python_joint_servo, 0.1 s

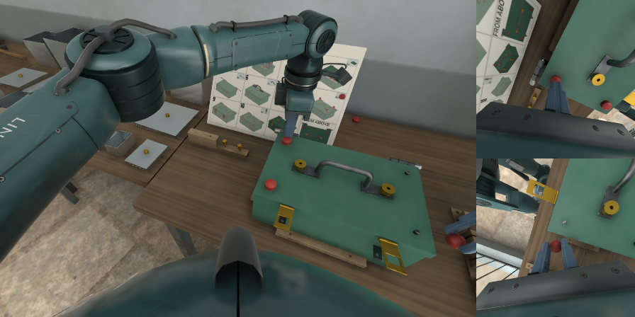R joints 83 109 -85 129 -66 83 -81, 244 -366 940, -6 39 -92, 99 14 0, 22. L joints 96 -14 -96 49 100 -89 146, 499 -121 950, 0 1 -100, -99 12 0, 0. Torso joints 360. Base. Head 0 48. Camera 108 0 1286, 67 0 -74, 0 -100 0
right.servo_j([1.447, 1.909, -1.491, 2.245, -1.158, 1.444, -1.410])
right.gripper.move(0.022)
left.servo_j([1.680, -0.245, -1.682, 0.859, 1.738, -1.545, 2.544])
left.gripper.move(0.000)
torso.move(0.360)
base.move(0.000, 0.000, 0.000)
head.move(0.000, 0.840)

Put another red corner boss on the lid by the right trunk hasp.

right.servo_j([1.450, 1.834, -1.448, 2.284, -1.148, 1.433, -1.290])
right.gripper.move(0.000)
left.servo_j([1.680, -0.244, -1.682, 0.860, 1.738, -1.545, 2.544])
head.move(0.001, 0.839)
